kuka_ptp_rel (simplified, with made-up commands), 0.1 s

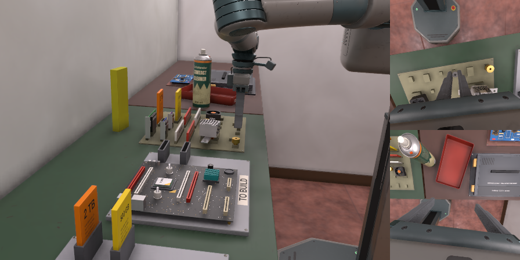R joints 101 59 -84 125 -77 99 -113, 475 -297 270, 0 0 -100, 0 -100 0, 128. L joints 88 44 -111 132 -107 75 97, 433 195 41, 1 1 -100, -11 99 1, 17. Torso joints 793. Base. Camera 265 1342 411, 25 -91 -33, -96 -27 3

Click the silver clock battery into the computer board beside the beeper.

L: PTP_REL {A1 0.57, A2 1.98, A3 -0.63, A4 0.46, A5 -0.05, A6 -0.35, A7 -5.02}
L: GRIP(0.0)
